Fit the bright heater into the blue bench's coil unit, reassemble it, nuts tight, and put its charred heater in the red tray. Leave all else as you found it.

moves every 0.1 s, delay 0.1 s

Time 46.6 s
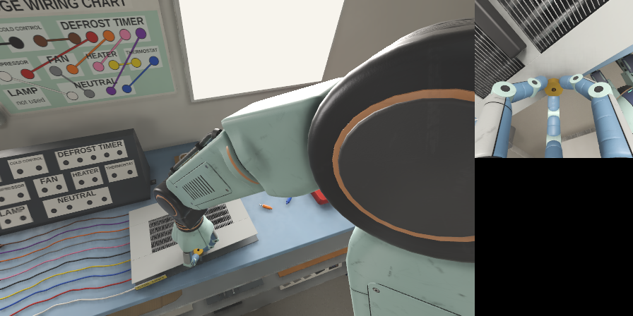C544 R477640309500600500572500430020t500482646i515508646m484509646e528517272

hold
hold
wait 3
R500499500500502500500t500505498i495496497m505497498
R500499500500509500500t500499500i499500500m501500500
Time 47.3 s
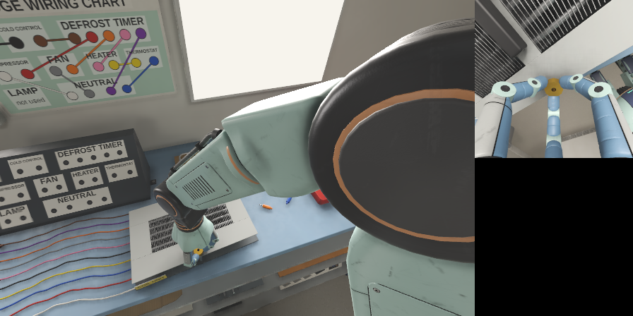C544 R477640309500600500570500429020t500481646i515508646m484509646e528517272

R500499500500527500500t500498500i502501500m498501500
R500499500500545500500t500496500i503502500m497501500
R500500500500555500500t500497500
R500500500499556500500
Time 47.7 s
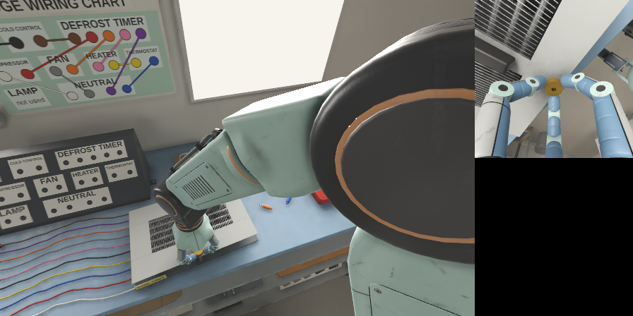C544 R477640309500600501520501402027t500478646i518510647m481511646e528517272

R500500500499556500500i502501500
R500500500500556500500i502501500
R500500500500557500500i501501500m499501500
R500500500500557501500
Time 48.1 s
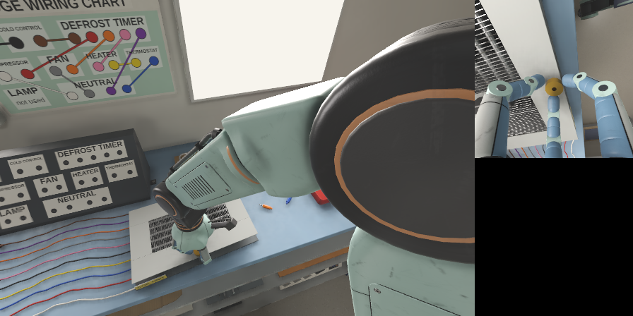C544 R477640309500600500432500427029t500477646i520511647m481511646e528517272

R500501500500556501500t500499500i500501500
R500501500499556500500
R500500500499555500500
R500500500499556500500
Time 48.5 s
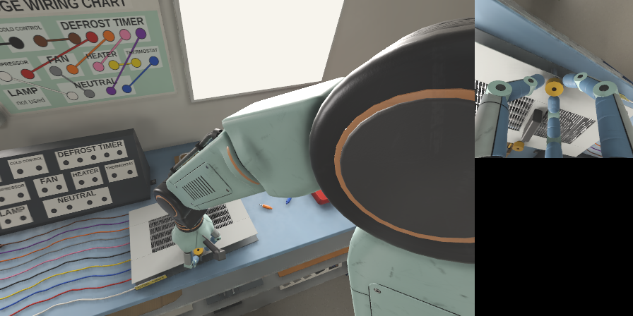C544 R477640309500600500401500490031t500476646i520511647m480511646e528517272

R500500499500557500500
R500500500500556500500
R500500500499557501500
R500500500499557501500
